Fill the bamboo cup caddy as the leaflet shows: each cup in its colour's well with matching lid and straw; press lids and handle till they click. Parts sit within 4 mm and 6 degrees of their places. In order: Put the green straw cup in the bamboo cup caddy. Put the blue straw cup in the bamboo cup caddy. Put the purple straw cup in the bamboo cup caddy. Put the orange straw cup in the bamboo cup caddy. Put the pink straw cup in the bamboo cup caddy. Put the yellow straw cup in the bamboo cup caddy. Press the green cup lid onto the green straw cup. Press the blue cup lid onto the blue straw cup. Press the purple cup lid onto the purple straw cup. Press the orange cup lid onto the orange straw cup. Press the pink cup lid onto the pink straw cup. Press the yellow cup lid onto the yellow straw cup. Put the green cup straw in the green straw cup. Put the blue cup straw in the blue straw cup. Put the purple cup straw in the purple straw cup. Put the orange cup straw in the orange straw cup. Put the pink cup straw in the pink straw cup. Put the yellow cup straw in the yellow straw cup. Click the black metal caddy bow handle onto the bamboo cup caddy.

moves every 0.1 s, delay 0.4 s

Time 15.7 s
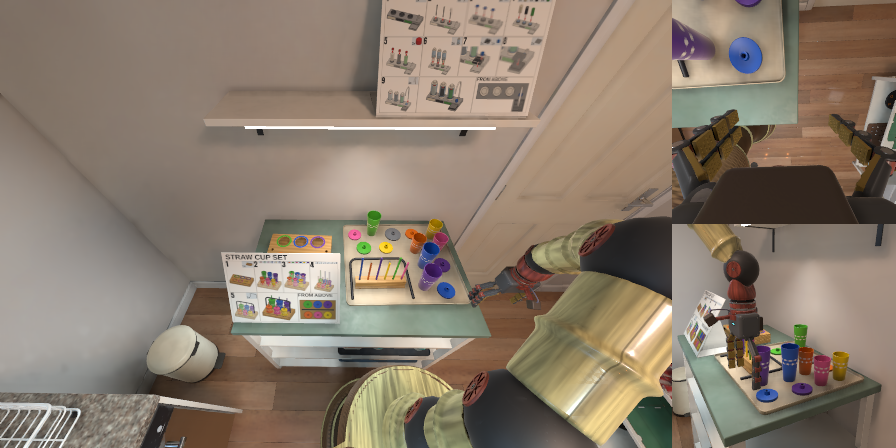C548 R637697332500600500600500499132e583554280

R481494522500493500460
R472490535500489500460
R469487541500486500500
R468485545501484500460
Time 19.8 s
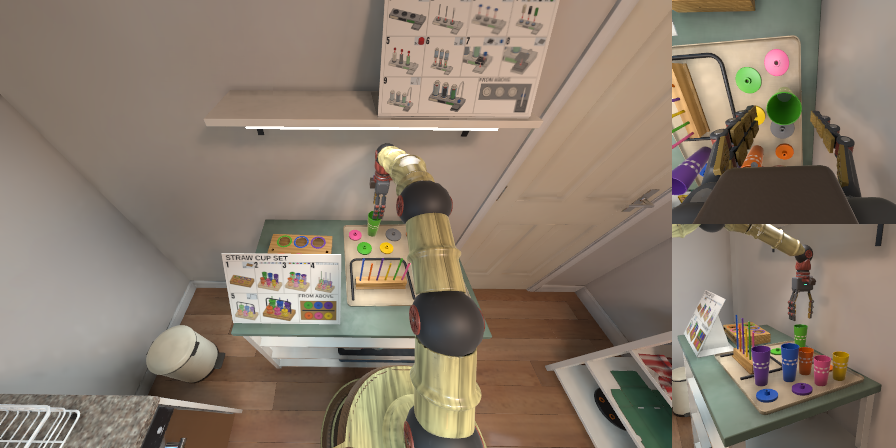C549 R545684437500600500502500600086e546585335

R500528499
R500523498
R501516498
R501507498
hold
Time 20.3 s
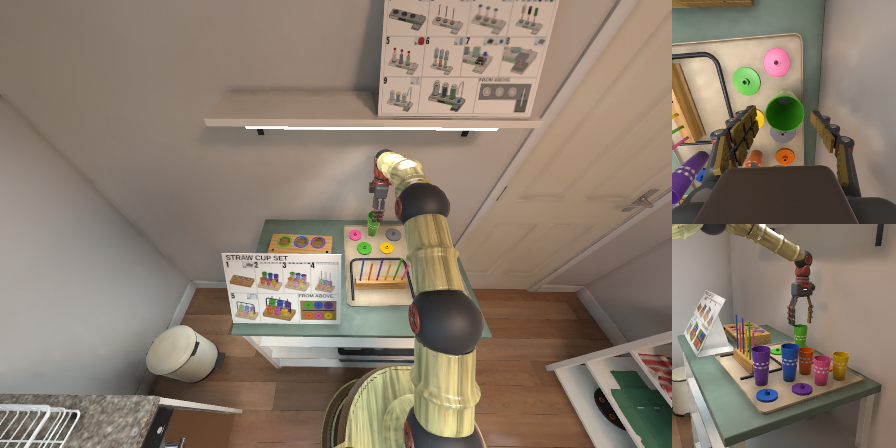C549 R545693437500600499502501600086e546590337

R501498499
R501498499500500500471
hold
hold
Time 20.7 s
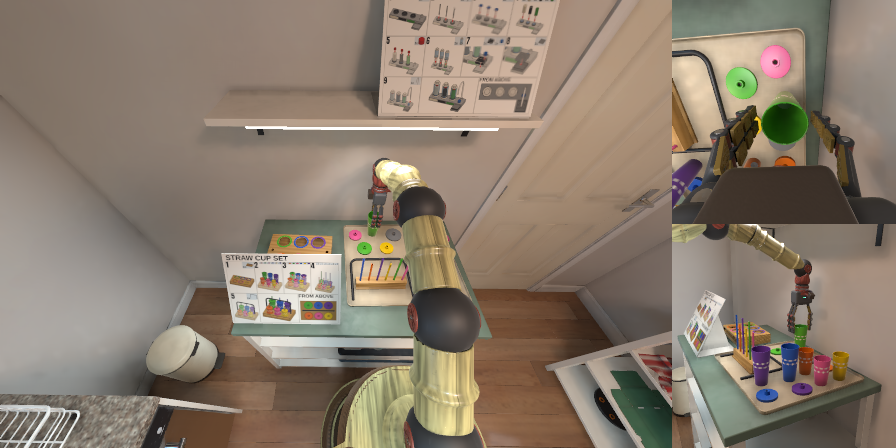C549 R545700437500600500502500600086e546592338

hold
hold
hold
hold
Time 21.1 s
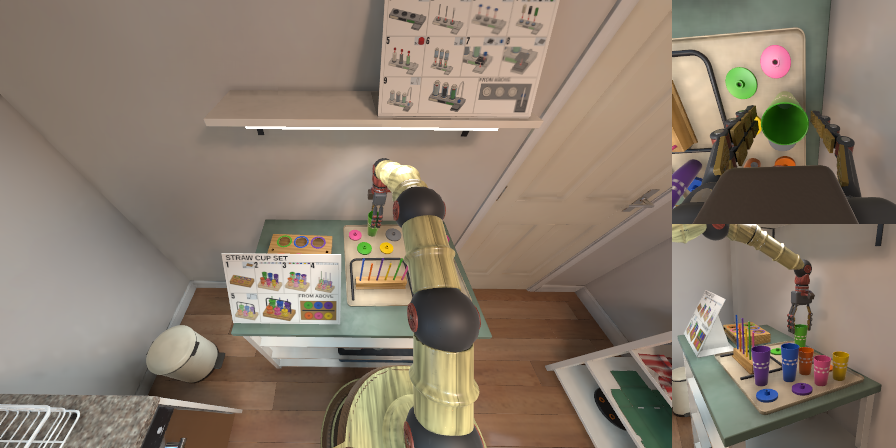C549 R545700437500600500502500600085e546592338

hold
hold
R501498498501500500493
hold
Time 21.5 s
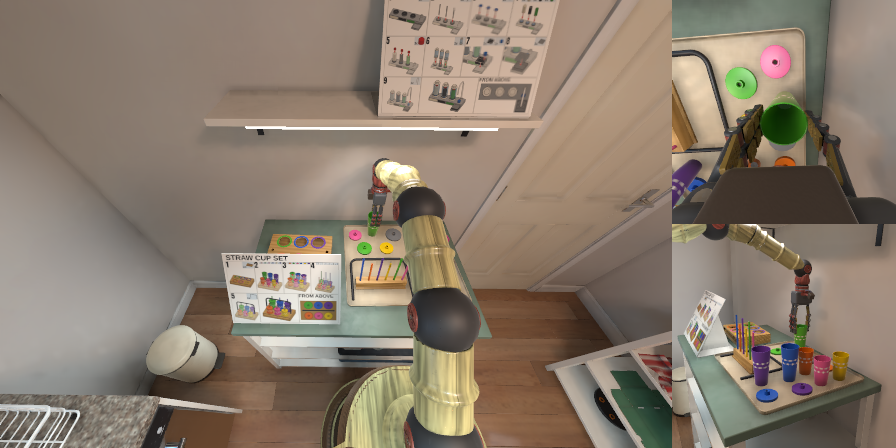C549 R545700437500600500502500600064e546592338

hold
hold
hold
hold
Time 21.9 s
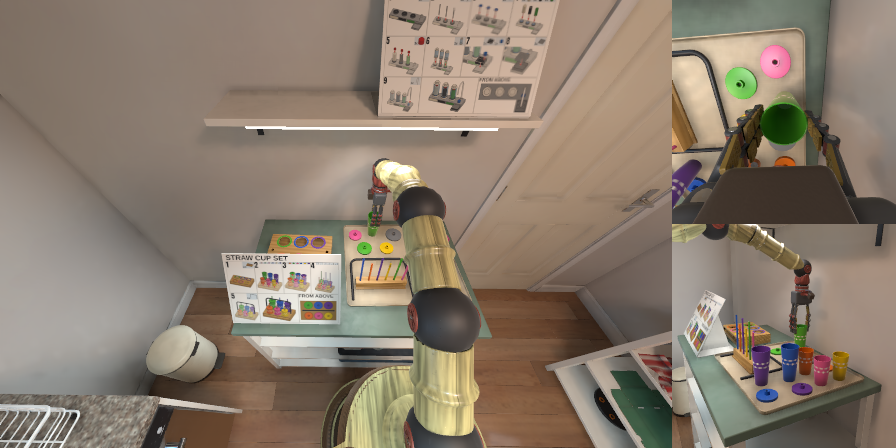C549 R545700437500600500502500600064e546591338

hold
R501484499
R498468498
R488453496
R475452492
R461459490499500500504
R451469489
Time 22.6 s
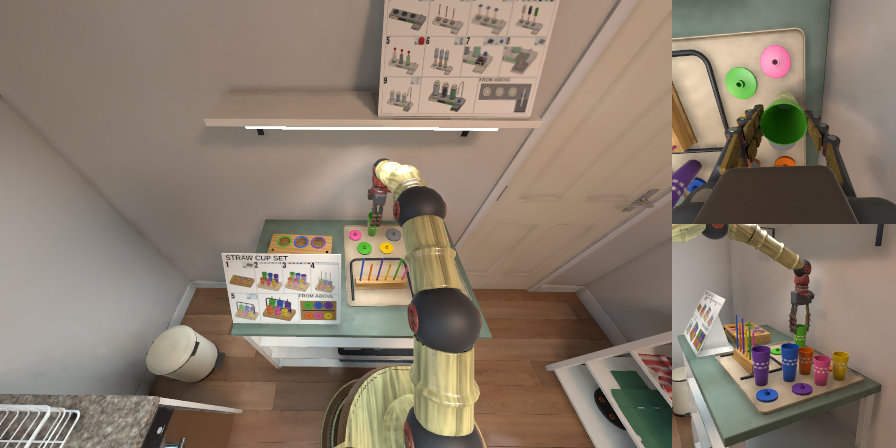C549 R545697437500600500502500600064e546588336

R446480488
R444485488
R444488487
R444491486
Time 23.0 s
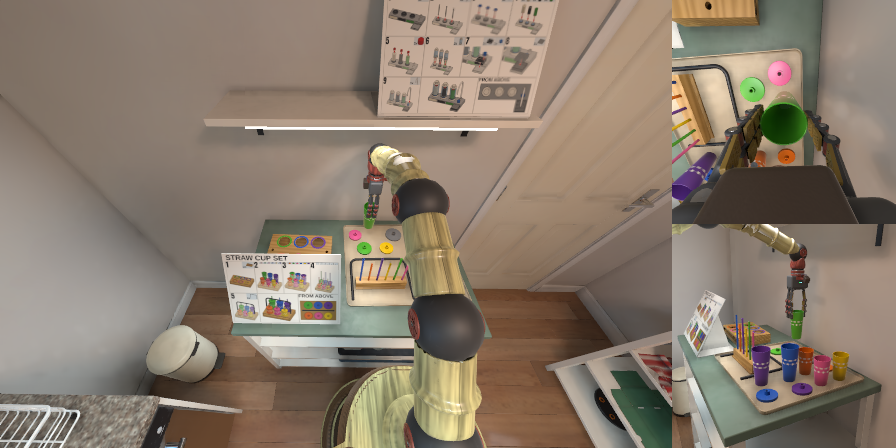C549 R536681435500600501502499600064e541582333

R444493487
R443495487
R443497488
R442499488
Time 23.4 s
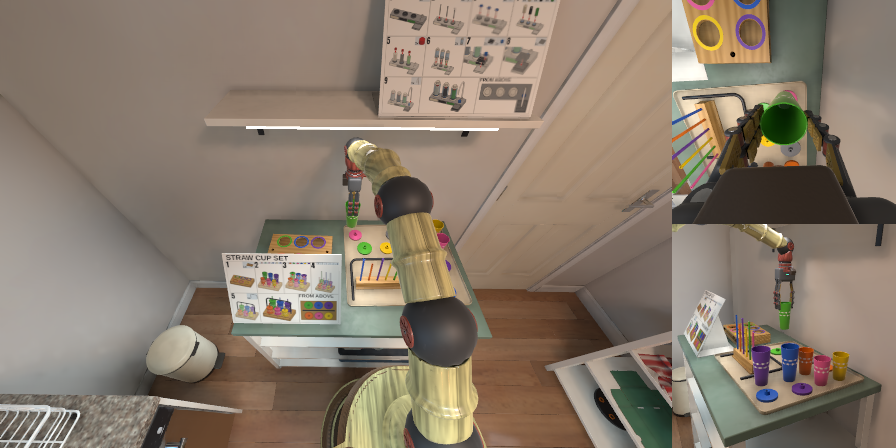C549 R511674430501600500502500600064e529578328

R443500488
R443501488
R443503487
R443505487
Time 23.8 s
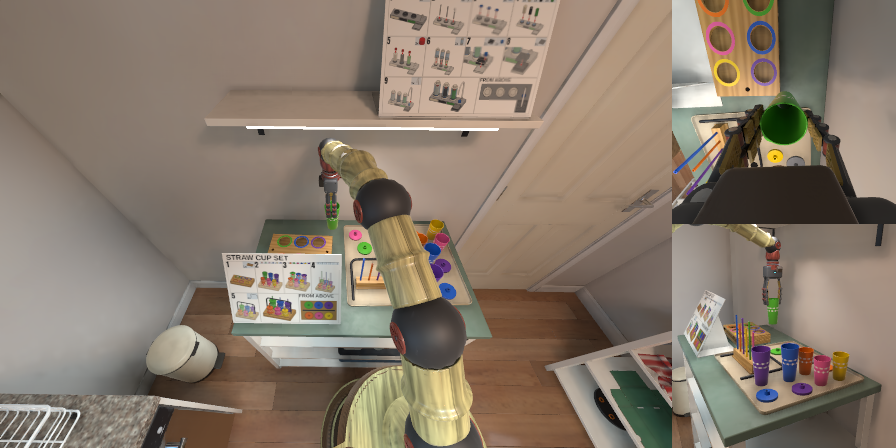C549 R491673426501600500502500600064e521579327

R445509487
R448511488
R454512489
R462511490
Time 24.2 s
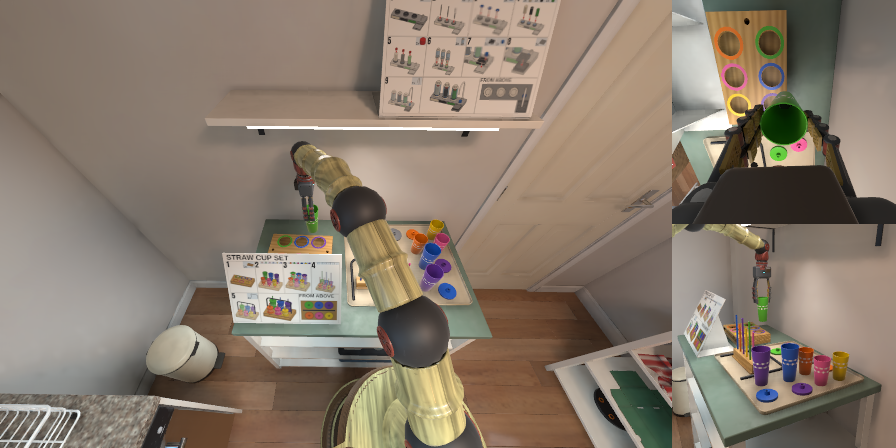C549 R467674421501600500502500600064e510583327

R472509491
R481506493
R491502495
hold
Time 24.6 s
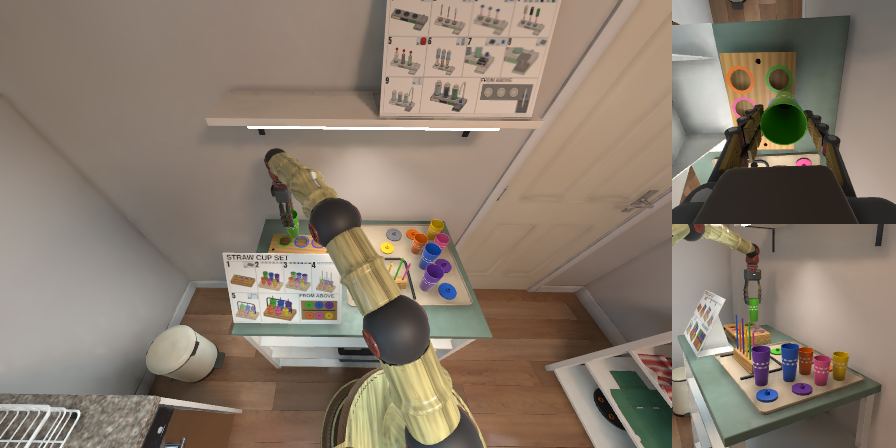C549 R444680417501600499502501600064e497593327

hold
hold
hold
R501499498
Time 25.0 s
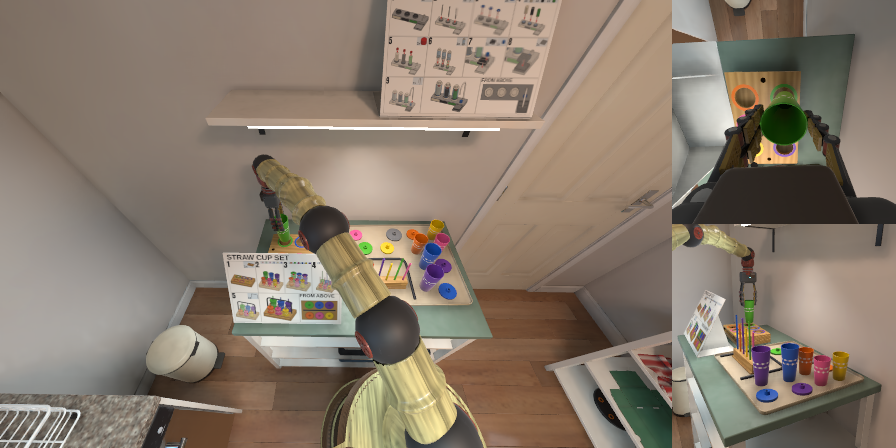C549 R437683415500600500502500600064e494596327

hold
hold
hold
R500502497
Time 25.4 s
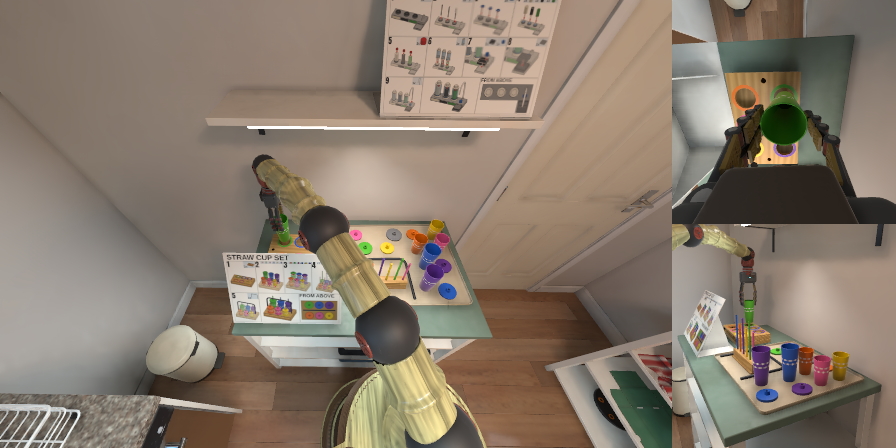C549 R437683415500600500502500600064e494596327

R499507496
R499512496
R501514498
R502515498
R502514498
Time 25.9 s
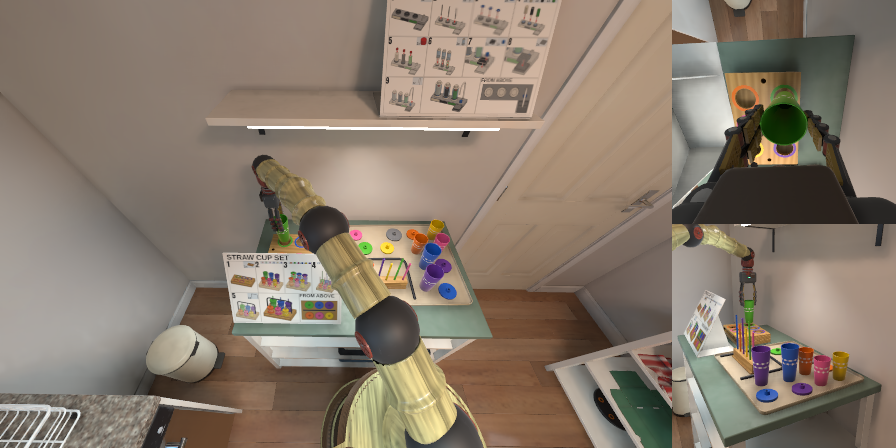C549 R437683415500600500502500600064e494596327

R501512498
R501511498501500500500
R502507498
hold
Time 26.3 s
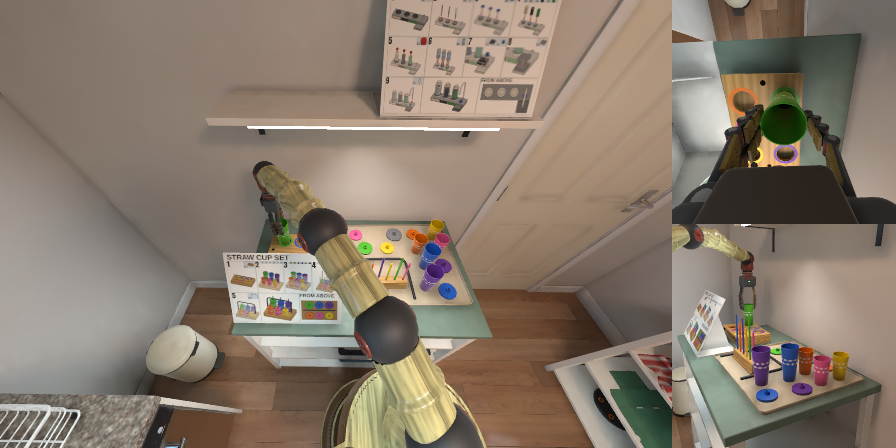C549 R436690414500600499502501600064e493599327

hold
R502499499500500500519
hold
hold
